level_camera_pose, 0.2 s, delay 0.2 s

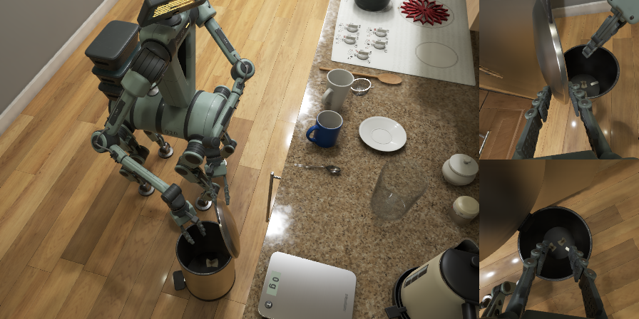R -178 1421 696, 29 93 -22, -80 12 -59, 42. L -80 1371 826, 15 75 -65, -99 11 -10, 34. Camera 1881, 0 80 60, 100 0 0
R456855424529593478420512441042 L480843456515575435401511490034

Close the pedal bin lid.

R454833428543586474414530458049 L479843456512575435401509492020
